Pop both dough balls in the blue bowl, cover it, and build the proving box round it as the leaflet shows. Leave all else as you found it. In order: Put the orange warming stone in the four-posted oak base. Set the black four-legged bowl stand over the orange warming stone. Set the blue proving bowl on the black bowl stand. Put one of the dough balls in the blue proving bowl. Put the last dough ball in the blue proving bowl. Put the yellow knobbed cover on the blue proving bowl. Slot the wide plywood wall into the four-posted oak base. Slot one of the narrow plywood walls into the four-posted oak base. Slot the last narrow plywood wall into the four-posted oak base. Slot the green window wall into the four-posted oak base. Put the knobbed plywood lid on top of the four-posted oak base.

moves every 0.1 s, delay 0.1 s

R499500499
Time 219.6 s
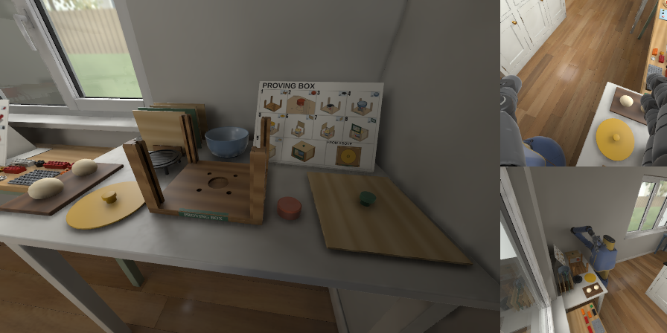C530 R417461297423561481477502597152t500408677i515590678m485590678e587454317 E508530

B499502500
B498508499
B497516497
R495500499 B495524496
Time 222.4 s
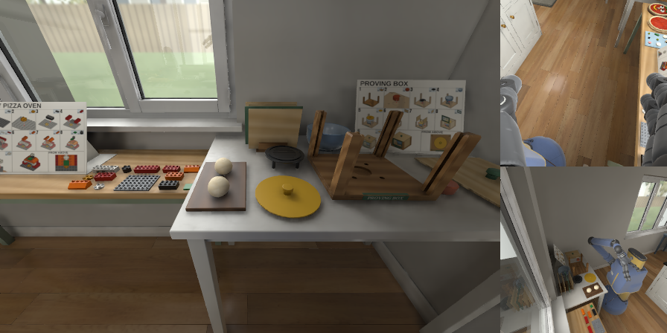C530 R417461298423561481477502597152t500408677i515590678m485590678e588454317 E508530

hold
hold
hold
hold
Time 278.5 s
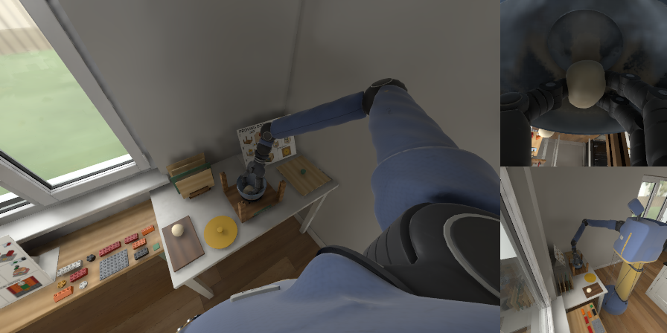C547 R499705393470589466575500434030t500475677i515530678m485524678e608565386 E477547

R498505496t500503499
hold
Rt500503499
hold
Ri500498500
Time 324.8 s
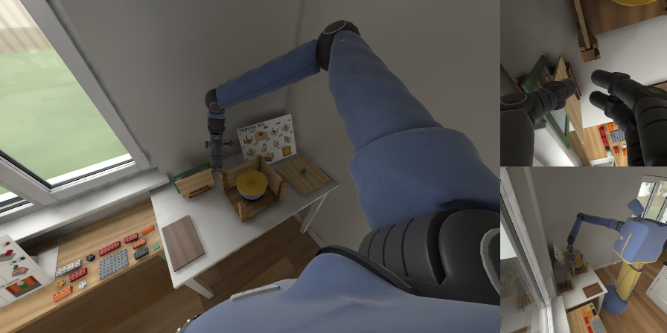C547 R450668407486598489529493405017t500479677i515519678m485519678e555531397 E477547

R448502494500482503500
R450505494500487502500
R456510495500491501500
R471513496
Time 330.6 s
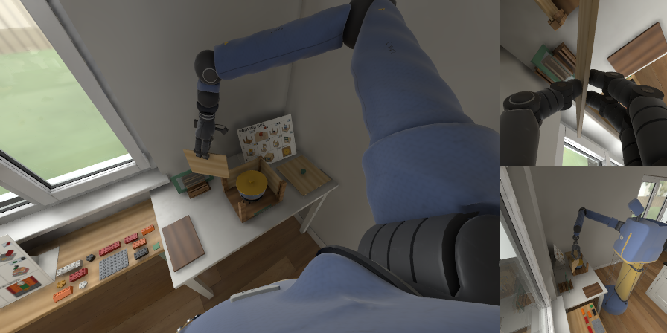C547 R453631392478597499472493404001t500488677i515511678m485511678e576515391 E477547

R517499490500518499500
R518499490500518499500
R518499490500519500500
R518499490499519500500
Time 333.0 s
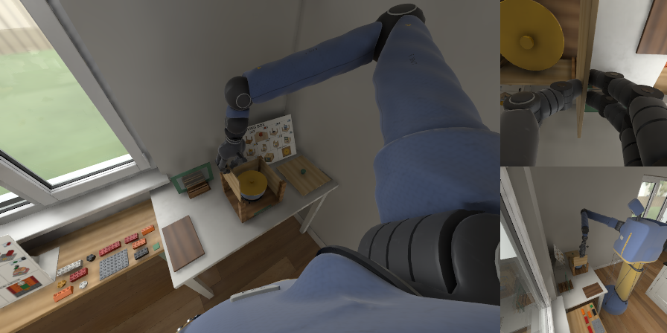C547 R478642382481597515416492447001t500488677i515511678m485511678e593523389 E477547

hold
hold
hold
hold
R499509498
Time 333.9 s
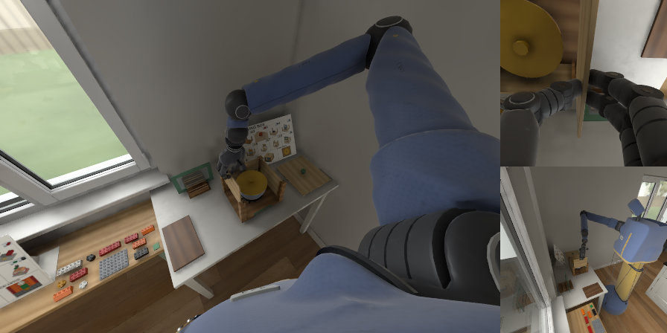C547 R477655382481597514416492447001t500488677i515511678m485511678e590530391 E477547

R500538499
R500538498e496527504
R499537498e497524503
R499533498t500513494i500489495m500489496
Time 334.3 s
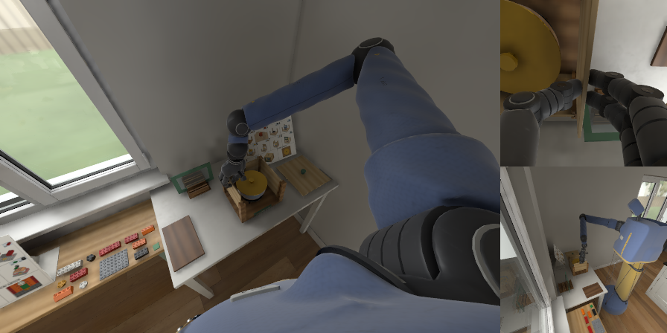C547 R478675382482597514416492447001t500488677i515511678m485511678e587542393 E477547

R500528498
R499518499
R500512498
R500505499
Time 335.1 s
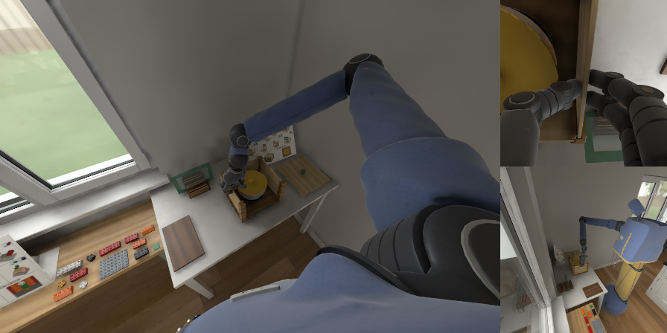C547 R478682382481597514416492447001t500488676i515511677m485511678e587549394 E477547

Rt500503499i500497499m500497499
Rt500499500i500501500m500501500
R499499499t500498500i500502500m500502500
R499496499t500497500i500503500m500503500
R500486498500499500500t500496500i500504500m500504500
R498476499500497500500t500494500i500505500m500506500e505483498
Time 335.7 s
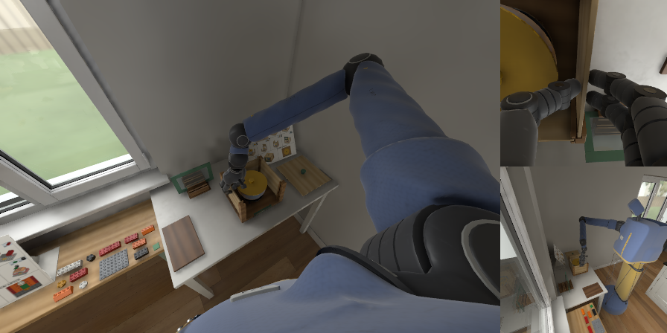C547 R478680382481597514416492446008t500484677i515515678m485515679e587548394 E477547

R488471505501489500500t500496500m500504500
R476472512502480500500
R467481517502474500500
R463491519502473501500
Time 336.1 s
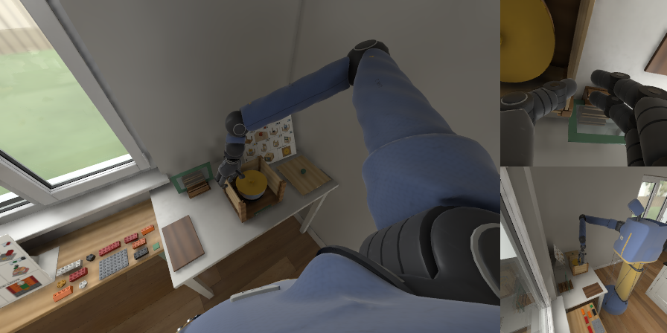C547 R469670387478597511433493426016t500480677i515518678m485519679e584540394 E477547

R464497519501473502500e483497504
R466498519501473502500
R467497518502473502500
R468498516502473503500
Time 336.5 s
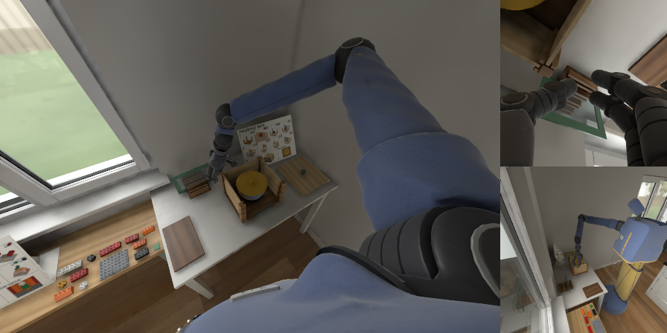C547 R454671395473596502467493406016t500480677i515519678m485519679e574540396 E477547

R468497516502473503500
R468498517501473503500e472498503
R467499517501473502500e466498503
R465499519501473502500e459498502
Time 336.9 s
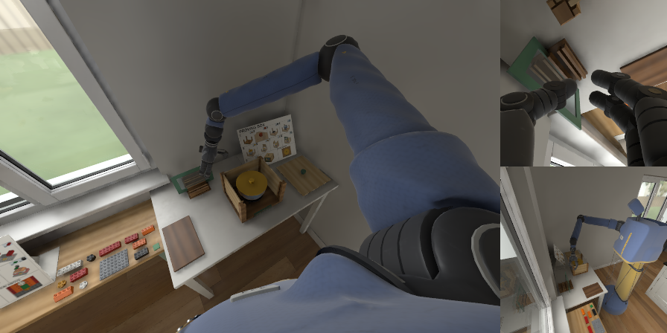C547 R440670403471595491508493401016t500480677i515519678m485519679e562538397 E477547

R463498520501473503500e455497501
R461500520500473503500
R459503521500476502500
R461509519501480502500
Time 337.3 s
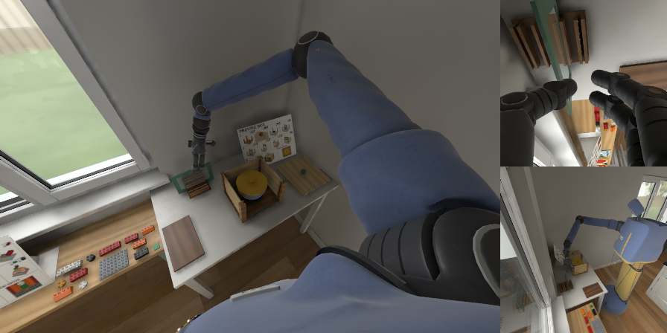C547 R424671411473594479546493411016t500480677i515519678m485519679e540537397 E477547

R474514513501488502500
R489516505
R499511500501500500500
hold
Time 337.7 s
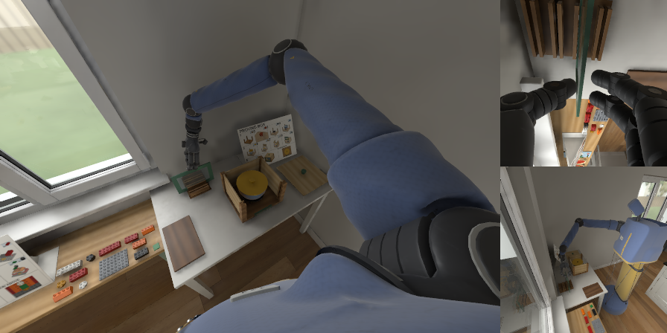C547 R418677415475594476555494417016t500480677i515519678m485519679e530541395 E477547

R500499498
hold
hold
hold
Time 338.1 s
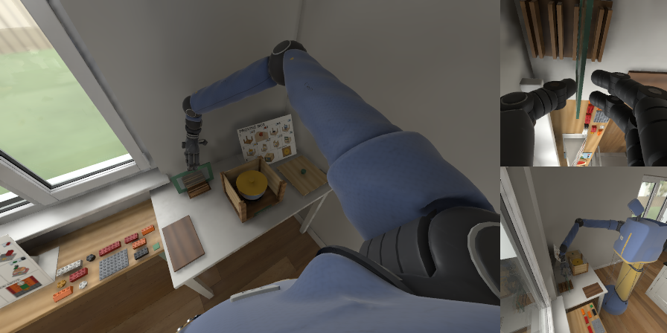C547 R417677415475594477555495417016t500480677i515519678m485519679e530541396 E477547

R500508499
R501516500
R501520500500501501500
R500516500
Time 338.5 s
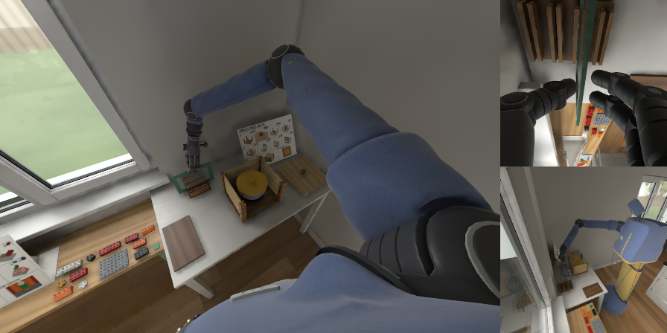C547 R418684416474594477554495416016t500480677i515519678m485519679e529546396 E477547

R500509499
hold
R499499498
hold
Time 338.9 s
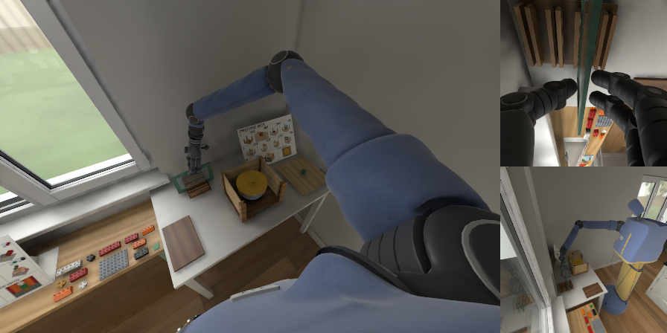C547 R417685416474594477554495416016t500480677i515519678m485519679e529548396 E477547

Rt500505499i500497500m500494499
Ri500496500
Rt500505500m500494500
Rt500504500i500496500m500495500
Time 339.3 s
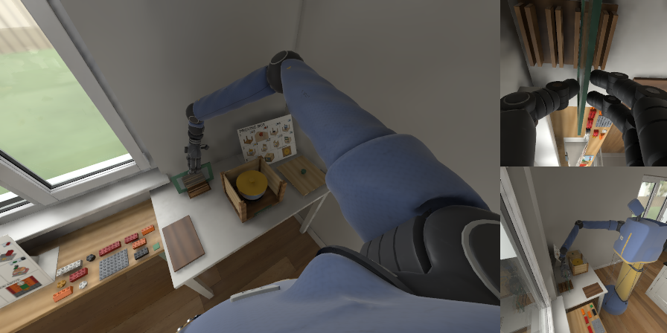C547 R417685416474594477554495416007t500485676i515515678m485513678e529548396 E477547

Rt500504500i500496500m500495500
Rt500499500i500496500m500499500
Rt500499500i500496500
Rt500501500i500501500m500498499
Rt500507498i500498499m500494498
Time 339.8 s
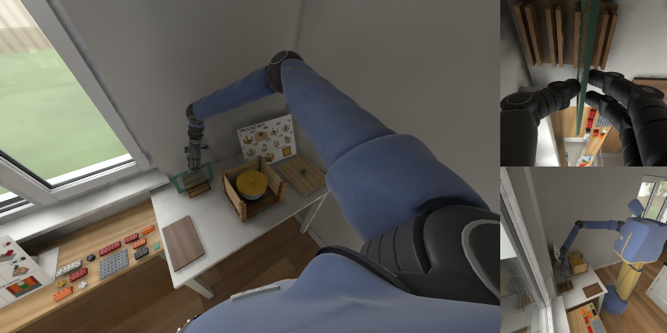C547 R417685416474594477554495416004t500485677i515512678m485511679e529548396 E477547

Rt500512495i500494497m500491496
R500497498t500514494i500490496m500488495
R500486498e498492499
R500472498
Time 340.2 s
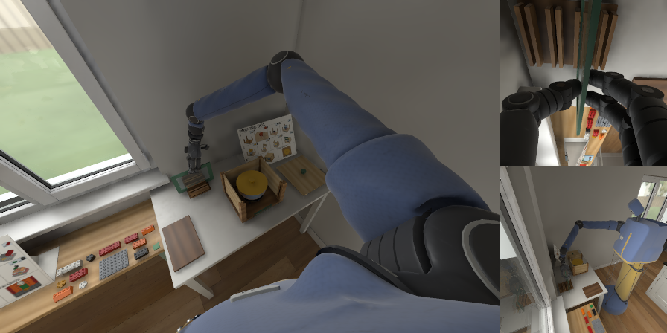C547 R418684415474594477554495416001t500487676i515511677m485511678e529546396 E477547

R500456498
R500447498
R501442498499500499500
R501442498e504467496
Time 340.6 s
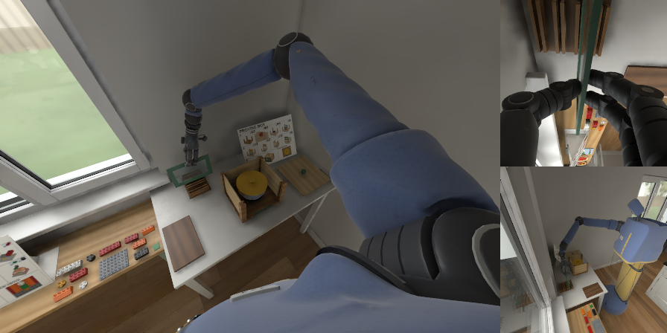C547 R418660415474594477554495416001t500487676i515511677m485510678e534533395 E477547

R504442497e507465495
R509445495
R521450490
R533460485
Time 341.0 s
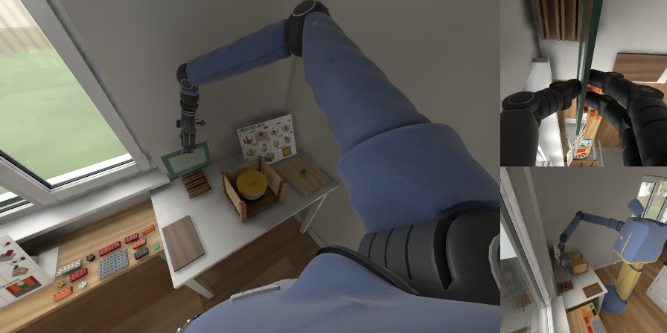C547 R423640414474594477554495416001t500487676i515511678m485510678e543518394 E477547

R543472481
R549482479
R552491478499500499500e548491495
R552494478
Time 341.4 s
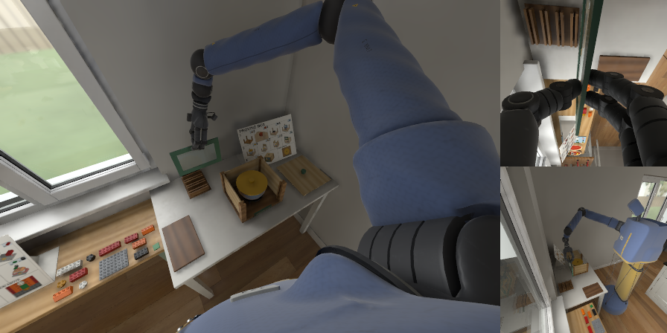C547 R443632406474594477554495416001t500487676i515511678m485510678e564511392 E477547

R551496477
R552498477498500499500
R552499478
R553499478e549499486
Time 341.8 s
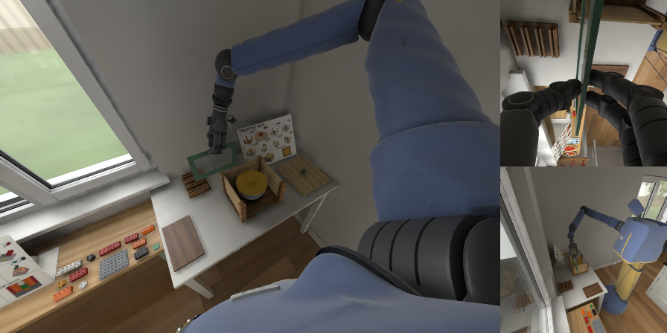C547 R468631396474594476553494416001t500487676i515511678m485510678e587511388 E477547

R553499477
R551499477
R552499478
R552499478
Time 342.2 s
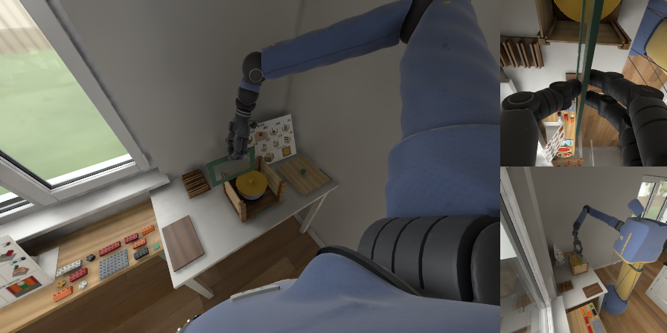C547 R488631388474594476553494416001t500487676i515511678m485510678e610512380 E477547

R552500478e548508476
R552501477e547510474
R549503478e549525474
R545509480499500498500e545531477
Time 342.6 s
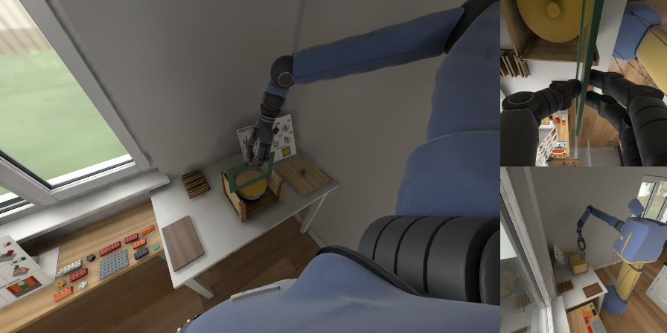C547 R509632379474594476553493416001t500487676i515511678m485510678e632518369 E477547

R531515487e529529486
R514517493e515524495
R503511497e504516500
R499503499e502507500
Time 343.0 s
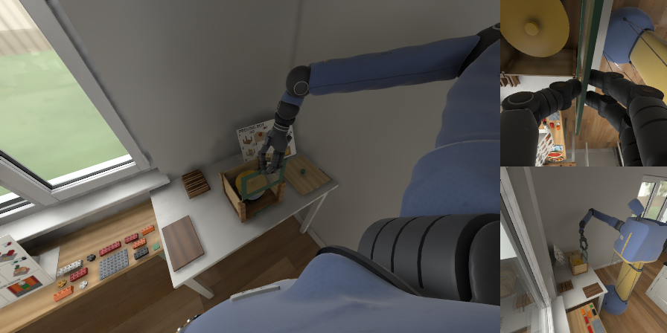C547 R518639375475594475553492416001t500487676i515511678m485510678e639528365 E477547

Re502502499
hold
hold
hold
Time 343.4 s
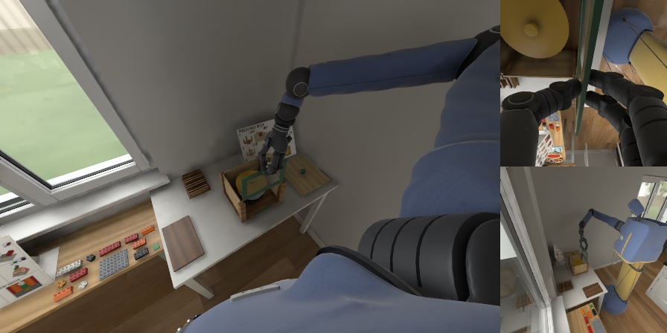C547 R518639375475594475553492416001t500487676i515511678m485510678e639528365 E477547

R500500499500499500500
R500503499501498501500
R500504499501498501500
R500504498
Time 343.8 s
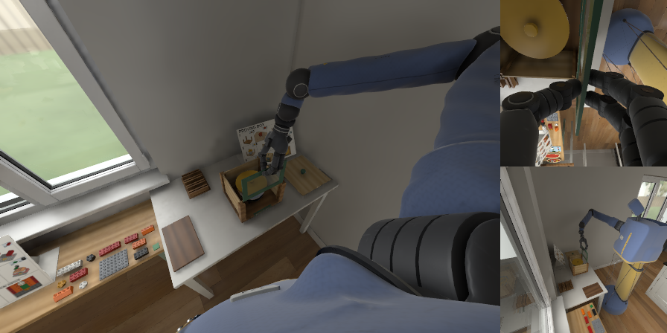C547 R519640376475594475555493417001t500487676i515511678m485510678e640529365 E477547

R499503498500499500500
R499504498
R499504499
R499503499
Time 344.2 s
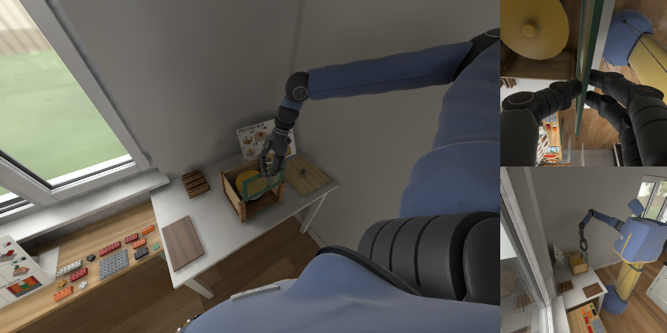C547 R518643376475594475556493417001t500487676i515511678m485510678e639530366 E477547

hold
R500499498
hold
hold
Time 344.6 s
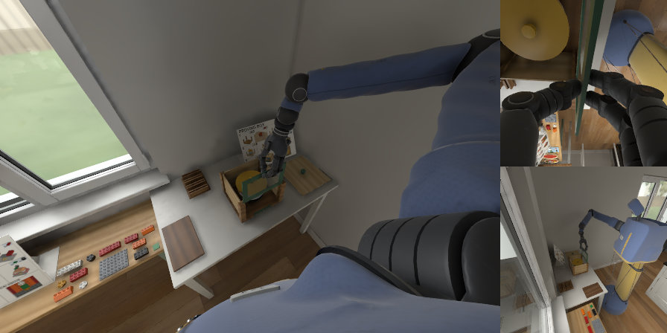C547 R519643375475594475556493417001t500487676i515511678m485510678e639530366 E477547

R499509499
R499521499e499508503
R499530499e497511505
R499534499e495514506
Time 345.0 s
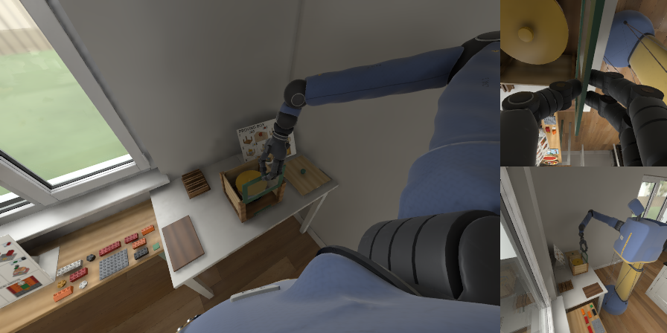C547 R518651376475594475556493417001t500487676i515511678m485510678e637533368 E477547

R499538498e495515507
R499538498e494517507
R499537499e496518506
R500537499e495518506
